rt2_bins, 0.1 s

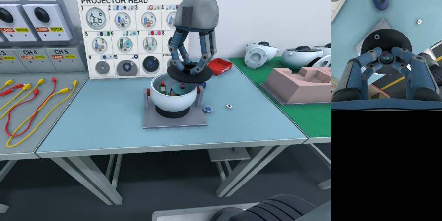R 668 92 910, 0 -1 -100, -64 -77 0, 20, tips 19 -18 146, 18 18 146, -18 19 146, -18 -18 146. Base. Head -4 43. Camera 317 184 1071, 73 -5 -68, -7 -100 0

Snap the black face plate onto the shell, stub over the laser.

0 127 134 126 128 127 119 245 128 128 128 128 128 128 128 128 128 128 128 128 128 128 128 128 128
